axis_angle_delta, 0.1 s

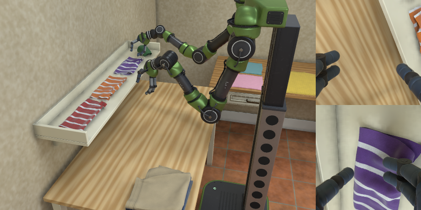R 815 -382 404, 55 14 -82, -79 -21 -57, 40, tips 0 -29 145, 12 28 147, -12 28 147. L 564 189 442, 42 0 -91, 77 -53 36, 80, tips 0 49 146, 12 -48 147, -12 -48 147. Base. Camera 78 1555 1182, 25 -82 -51, -96 -27 -2

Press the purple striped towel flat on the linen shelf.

right position: 0.0 0.0 -0.4; gripper: 4.0; thumb: 0.0 0.0 0.0; index: 0.0 0.0 0.0; middle: 0.0 0.0 0.0
left position: 0.0 0.0 0.0; gripper: 8.0; thumb: 0.0 0.0 0.0; middle: 0.0 0.0 0.0
base: 0.0 0.0 0.0
